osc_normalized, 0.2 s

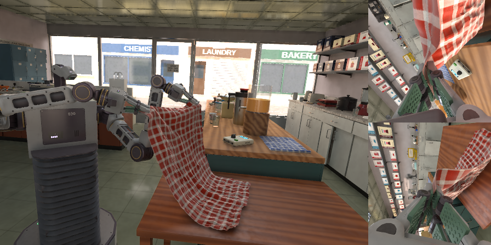R 635 236 1152, 35 89 -28, -36 -15 -92, 2. L 497 588 1151, 64 63 -44, -42 -18 -89, 2. Camera 1437 -129 1295, -80 56 -21, 56 83 5

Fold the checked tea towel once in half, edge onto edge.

[-0.081, 0.061, 0.253, 0.034, -0.006, -0.036, 1.00, 0.060, 0.129, 0.250, 0.007, -0.038, -0.116, 0.99]
